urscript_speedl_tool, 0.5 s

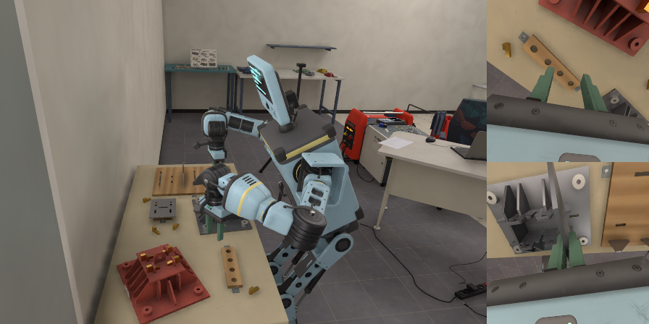R -91 661 1377, 0 100 0, -33 0 94, 6. L -61 672 945, 0 100 0, -70 0 72, 44. Base. Camera 1677, 2 40 92, 100 -5 0

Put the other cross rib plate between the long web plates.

speedl(in_tool([-0.019, -0.029, 0.061, -0.01, -0.01, 0.12]), a=5) # right
rq_move(255) # right
speedl(in_tool([0.000, 0.000, 0.000, 0.00, 0.00, 0.00]), a=5) # left
rq_move(153) # left
set_base([0.000, 0.000, 0.000])
